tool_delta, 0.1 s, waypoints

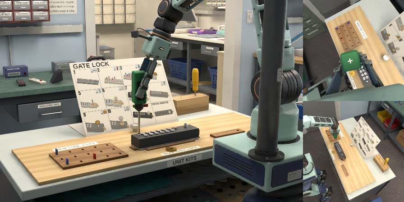R -43 300 1433, -38 91 -14, -33 1 94, 41. Base. Camera 1395, 0 23 97, 100 0 0

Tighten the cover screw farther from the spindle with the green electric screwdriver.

R497500509499499500490 B500501500
